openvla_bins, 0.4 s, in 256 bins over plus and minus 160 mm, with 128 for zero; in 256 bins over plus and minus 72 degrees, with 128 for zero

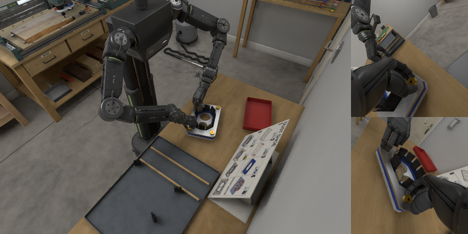R 79 56 1198, 4 63 77, 95 -26 16, 16, tips 12 26 104, 20 53 105, 4 55 105, -8 33 51, -18 33 46. L 136 -88 1311, 6 62 78, 62 -64 45, 17, tips 14 -25 104, 20 -54 105, 5 -54 105, -8 -34 51, -18 -33 46. Base. Camera 1873, -5 -63 -78

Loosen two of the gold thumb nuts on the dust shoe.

128 128 127 125 90 81 4 128 128 128 128 128 128 128 127 128 128 128 126 128 129 126 128 128 128 125 90 81 6 127 128 128 128 128 128 128 128 128 128 127 126 128 127 126 128 128 128
